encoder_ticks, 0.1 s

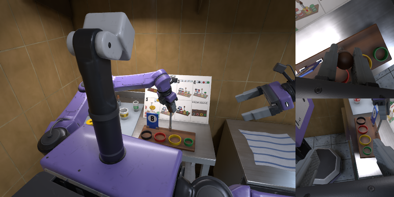R joints 126 86 86 97 112 125 -110, 378 -322 341, -7 84 -53, 98 15 11, 94. L joints 105 20 92 91 60 95 13, 541 -30 172, 33 -19 -92, -51 -86 0, 27. Torso joints 682. Base. Camera -185 -207 648, 80 35 -48, 38 -92 -3
3485,3029,3024,3157,3323,3465,798,94,3239,2275,3094,3084,2732,3134,2200,27,682,0,0,2048

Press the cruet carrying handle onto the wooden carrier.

3485,3029,3024,3157,3323,3465,798,94,3227,2277,3089,3090,2725,3123,2209,0,682,0,0,2048
